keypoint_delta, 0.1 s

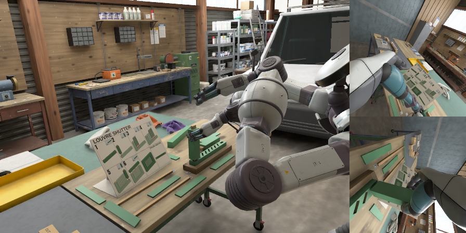R 78 509 1276, -65 49 58, -65 3 -76, 44, tips 22 25 153, 30 89 155, 6 89 154. L 138 239 1030, -47 53 71, 83 -1 55, 119, tips 21 13 152, 30 -130 154, 6 -130 154. Base. Camera 708, -2 30 95, 100 6 0

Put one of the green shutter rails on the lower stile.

R500507499491500489510500511t501528493i500480495m500491497 L500500500 B500500500
